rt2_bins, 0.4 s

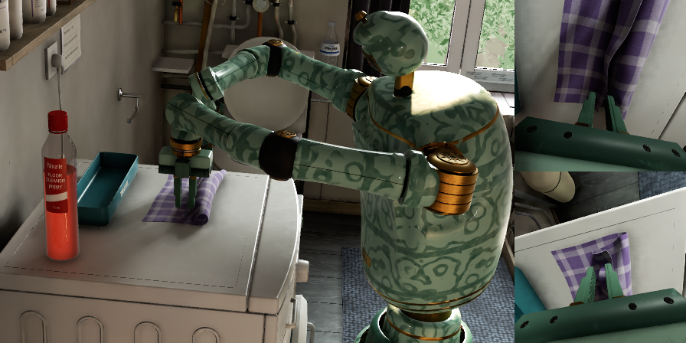R 506 -278 40, 2 -1 -100, -96 28 -2, 18. L 564 -91 39, -1 -1 -100, -96 28 0, 18. Base. Camera 753 1631 853, -18 -90 -39, -98 17 6

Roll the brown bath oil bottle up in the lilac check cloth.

0 135 137 157 112 76 130 213 129 153 159 128 128 128 213 128 128 128
